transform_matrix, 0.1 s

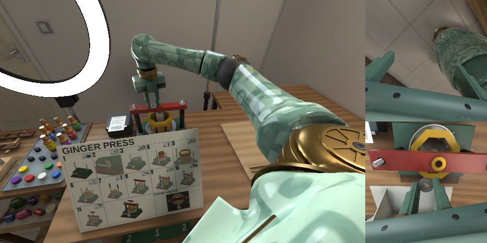R 557 -334 1071, -1 0 -100, -35 -94 0, 25. L 154 336 782, -1 0 -100, 0 -100 0, 110. Base. Head -45 41. Camera 111 -60 1424, 53 -53 -66, -71 -71 0
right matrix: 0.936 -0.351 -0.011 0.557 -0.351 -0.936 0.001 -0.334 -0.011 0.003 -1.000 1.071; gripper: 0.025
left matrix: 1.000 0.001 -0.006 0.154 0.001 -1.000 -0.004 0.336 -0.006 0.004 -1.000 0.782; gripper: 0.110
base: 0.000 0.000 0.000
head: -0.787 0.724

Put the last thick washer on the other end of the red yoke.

right matrix: 0.936 -0.351 -0.001 0.603 -0.351 -0.936 -0.002 -0.311 0.000 0.002 -1.000 1.083; gripper: 0.000
left matrix: 1.000 0.001 -0.006 0.154 0.001 -1.000 -0.004 0.336 -0.006 0.004 -1.000 0.781
